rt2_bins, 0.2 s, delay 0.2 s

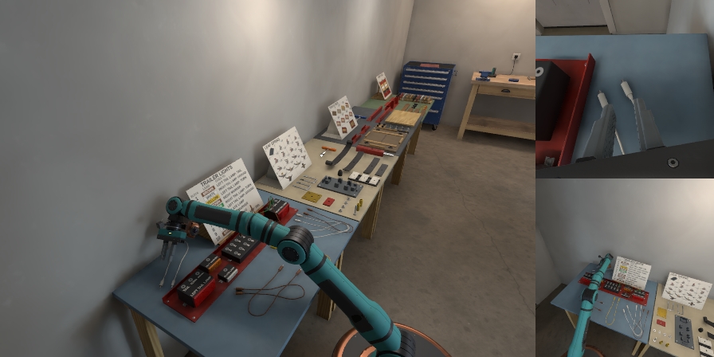R 993 -284 910, 20 66 -72, 96 -29 0, 23. Base. Camera 584 721 1859, -2 -87 -49, -100 4 -1

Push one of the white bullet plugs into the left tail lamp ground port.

0 133 143 111 128 128 136 190 128 128 128
